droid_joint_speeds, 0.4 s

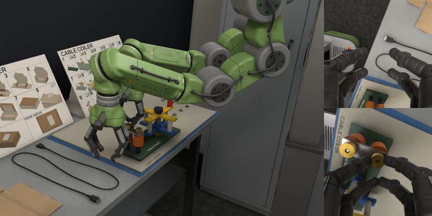R joints -43 30 9 63 135 127 163, 467 159 123, 0 0 -100, 97 25 0, 15, tips 19 -16 147, 18 15 146, -18 6 144, -18 -5 143. L joints 40 -19 68 62 125 142 -83, 382 453 177, 1 -1 -100, 98 22 0, 32, tips 19 24 147, 18 -23 146, -18 -24 147, -18 24 146. Torso joints 838. Base. Camera -95 1259 737, 34 -85 -41, -91 -40 7

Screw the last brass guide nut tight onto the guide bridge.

[0.00, -0.02, 0.02, 0.01, -0.01, -0.01, -0.17, 0.88, 0.000, -0.034, 0.014, 0.000, 0.045, 0.017, 0.000, 0.024, 0.011, 0.000, -0.024, 0.010, 0.00, 0.00, 0.00, 0.00, 0.00, 0.00, 0.00, 0.75, 0.000, 0.000, 0.000, 0.000, 0.000, 0.000, 0.000, 0.000, 0.000, 0.000, 0.000, 0.000, 0.000, 0.000, 0.000, 0.000]
